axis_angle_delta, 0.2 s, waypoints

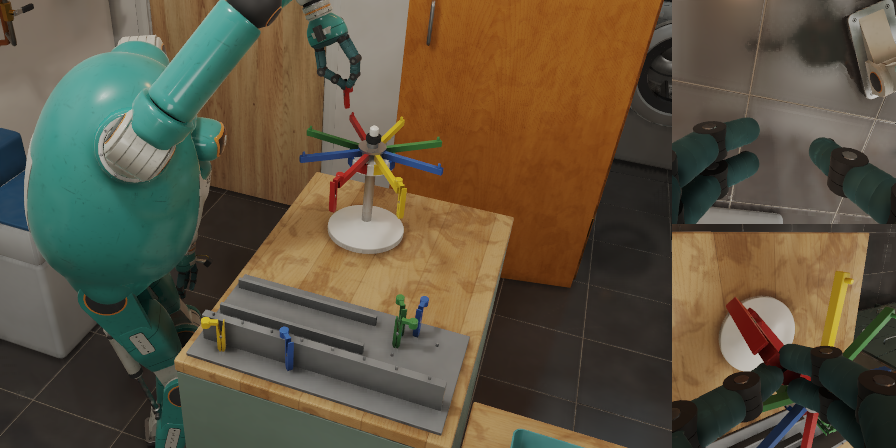R 462 6 1196, 36 -35 -86, 77 -42 49, 0, tips 0 -9 143, 12 5 146, -12 9 145. L 66 332 372, -7 -6 -100, -36 -93 9, 30, tips 0 24 146, 12 -23 147, -12 -23 147. Base. Camera 132 -1375 1829, 19 79 -58, 98 -20 5

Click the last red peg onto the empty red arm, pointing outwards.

right position: -0.1 0.0 -1.0; rotation: -0.53 0.85 -0.06 8.2; thumb: 0.0 2.4 -1.4; index: 0.0 -2.7 -1.7; middle: 0.0 -1.9 -1.0
left position: 0.0 0.0 0.0; rotation: 0.75 -0.63 -0.20 0.1; gripper: 3.0; thumb: 0.0 0.0 0.0; index: 0.0 0.0 0.0; middle: 0.0 0.0 0.0
base: 0.0 0.0 0.0
